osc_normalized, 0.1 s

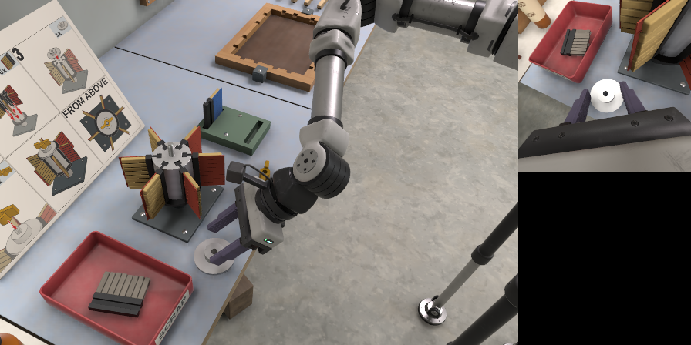R 612 423 45, 53 44 -72, 64 -76 1, 54. Camera 373 729 654, 32 -59 -74, -85 -52 4

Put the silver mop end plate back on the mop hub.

[0.005, 0.004, -0.042, 0.000, 0.000, 0.000, 0.03]
